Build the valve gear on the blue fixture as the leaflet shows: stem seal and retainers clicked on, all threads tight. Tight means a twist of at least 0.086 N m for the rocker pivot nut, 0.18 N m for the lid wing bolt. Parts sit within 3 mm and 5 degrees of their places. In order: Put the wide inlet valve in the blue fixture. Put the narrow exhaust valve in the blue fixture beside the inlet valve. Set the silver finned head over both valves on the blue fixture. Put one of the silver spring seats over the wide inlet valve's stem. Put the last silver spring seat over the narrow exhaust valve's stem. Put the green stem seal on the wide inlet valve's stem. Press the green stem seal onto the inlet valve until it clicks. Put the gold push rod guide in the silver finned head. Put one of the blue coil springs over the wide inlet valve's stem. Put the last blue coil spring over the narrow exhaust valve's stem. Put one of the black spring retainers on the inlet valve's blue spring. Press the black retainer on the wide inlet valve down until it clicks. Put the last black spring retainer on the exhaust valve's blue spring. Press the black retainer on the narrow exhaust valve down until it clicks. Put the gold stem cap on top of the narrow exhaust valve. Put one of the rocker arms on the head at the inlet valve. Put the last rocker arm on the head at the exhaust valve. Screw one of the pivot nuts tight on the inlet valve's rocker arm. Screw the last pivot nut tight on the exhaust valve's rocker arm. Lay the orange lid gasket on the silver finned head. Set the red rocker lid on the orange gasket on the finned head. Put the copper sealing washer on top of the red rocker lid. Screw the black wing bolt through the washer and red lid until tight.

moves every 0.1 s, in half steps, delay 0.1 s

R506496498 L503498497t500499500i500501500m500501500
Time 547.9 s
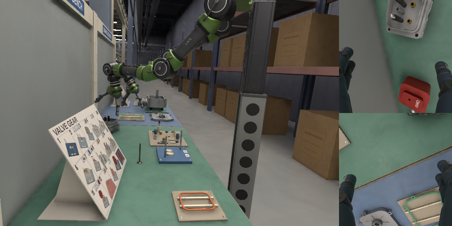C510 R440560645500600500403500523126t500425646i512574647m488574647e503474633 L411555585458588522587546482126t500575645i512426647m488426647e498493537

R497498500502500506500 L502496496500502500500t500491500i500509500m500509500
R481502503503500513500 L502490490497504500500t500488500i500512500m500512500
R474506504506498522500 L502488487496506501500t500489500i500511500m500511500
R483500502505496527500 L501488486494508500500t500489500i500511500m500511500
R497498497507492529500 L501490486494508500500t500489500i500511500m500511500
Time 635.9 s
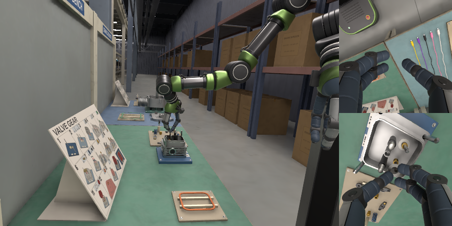C510 R508567525496600506422501437003t500488645i512512647m488505645e581491514 L582522358500600500461500408020t500519645i512482646m488482647e656506412

R500524503
R501528502
R503532500
R503530500
R503526500
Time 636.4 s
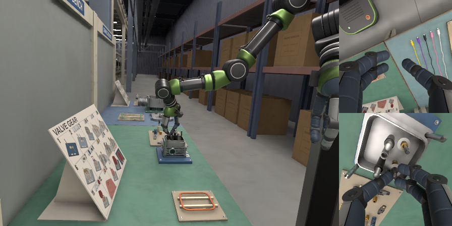C510 R507572525496600505422500438003t500488645i512512647m488505645e578490514 L582522358500600500461500408020t500519645i512482646m488482647e656506412

R503516500
hold
hold
hold
hold
hold
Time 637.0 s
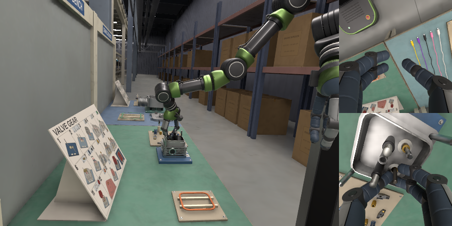C510 R507576525496600505422500438003t500488645i512512647m488505645e577489514 L581522358500600500461500408020t500519645i512482646m488482647e656506412

hold
Rt500502499i500495499m500501501
hold
hold
R502498499m500501500
R502500499
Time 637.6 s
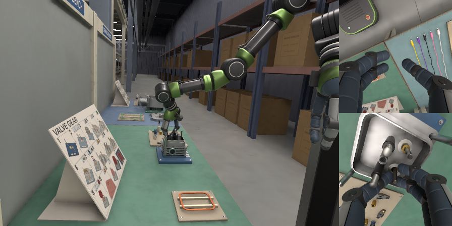C510 R507576525496600505422500438004t500488645i512512647m488506646e577489514 L581522358500600500461500408020t500519645i512482646m488482647e656506412

hold
R502500499
R500500500
R501500502
hold
R504500502i500495498
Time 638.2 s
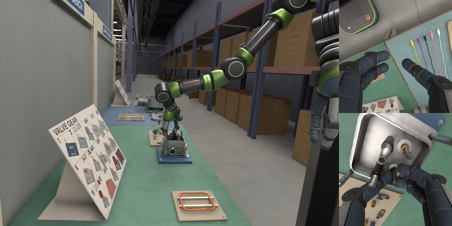C510 R507576525496600505422500438004t500487645i512511647m488506645e576488514 L582522358500600500461500408020t500519645i512482646m488482647e656506412

Rt500503499
R504502499
Rm500500501
hold
R500500500
Rt500504499i500494498
Rm500500499
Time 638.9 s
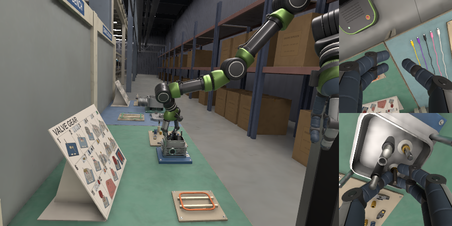C510 R507577525496600505422500438004t500487645i512511647m488505645e576488514 L582522358500600500461500408020t500519645i512482646m488482647e656506412

R501500502
Rm500501500
R503500500
R503502500
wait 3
Rt500498500i500502500m500501500
Rt500498499m500501500
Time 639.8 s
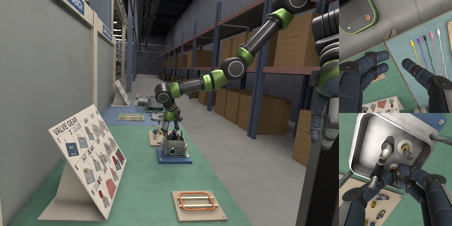C510 R507577525496600505422500438003t500488645i512512648m488503644e576488514 L582522358500600500461500408020t500519645i512482646m488482647e656506412

hold
Rt500498500i500503500m500501501
Rt500496501
Rt500495501
hold
Rt500500501
Rt500501501i500503501
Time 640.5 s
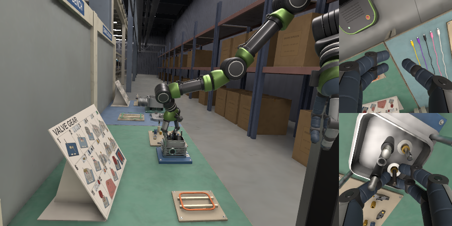C510 R507577525496600505421500438007t500484645i512514647m488503644e576488514 L582522358500600500461500408020t500519645i512482646m488482647e656506412

Rt500502501
Rt500502500i500504501
hold
Ri500504501
hold
R500490500501500504500
R500470500502500509500
R502446499503500516500
R506426500501500520500t500499499i500498499
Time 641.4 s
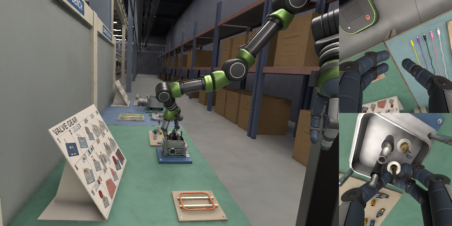C510 R507575525493600506422498438008t500486645i512517648m488503644e578490514 L581522358500600500461500408020t500519645i512482646m488482647e656506412

R507422499501500523500t500498500i500498499
R508428501501500520500i500499499
R506448500502500514500t500498500
R503470500
R500488500501500504500t500499500
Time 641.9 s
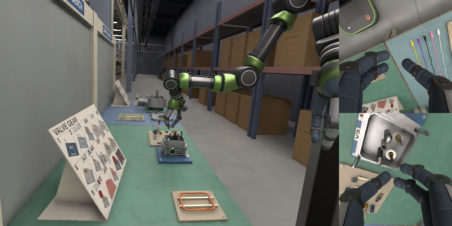C510 R508561525480598507423488438009t500484645i512516647m488503644e591497514 L582522358500600500461500408020t500519645i512482646m488482647e656506412

hold
hold
hold
R508496503498498501500t500498500i500502499m500515502
R511496506t500489500i500510499m500523502
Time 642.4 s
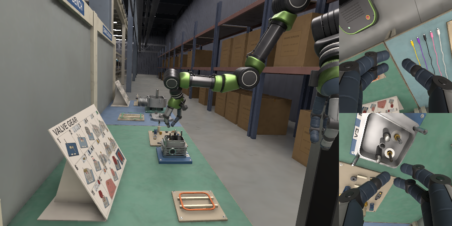C510 R507561525479597507423488438010t500483645i512516647m488504645e592498514 L581522358500600500461500408020t500519645i512482646m488482647e656506412

R515498511499496498500t500481501i500519500m500528502
R516502512499494496500t500476500i500524500m500528500
R520506514498492491500m500520500
R522510516497492487500
R522512516495492486500
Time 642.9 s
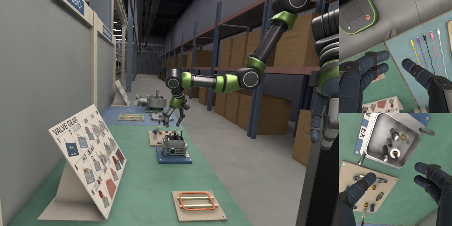C510 R510561527481598505425489435065t500458645i512540647m488540647e594498515 L581522358500600500461500408020t500519645i512482646m488482647e656506412

R522512516495492483500
R519514515495494483500
R517512514495494483500
R512512511497496484500
R511510509497496487500
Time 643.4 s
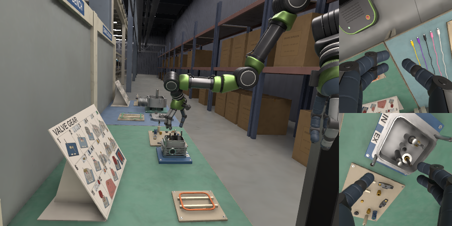C510 R514564530493600501427496432069t500456645i512542646m488543647e592498516 L581522358500600500461500408020t500519645i512482646m488482647e656506412

R508510506498498489500
R507508505498498491500
R504506502
hold
hold
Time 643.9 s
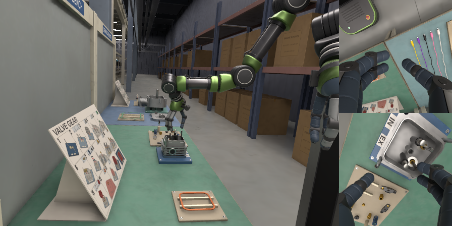C510 R515566531500600500428499430069t500456645i512542646m488543647e588496517 L581522358500600500461500408020t500519645i512482646m488482647e656506412

hold
R503516500
R503534500
R503546500
R503546500
R502536499
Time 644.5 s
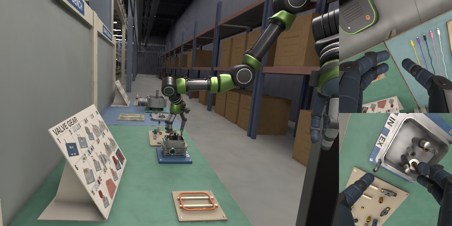C510 R515571531500600500428500430069t500456645i512542646m488543647e587495517 L582522358500600500461500408020t500519645i512482646m488482647e656506412

R502526499
R502516499
hold
R501504502
hold
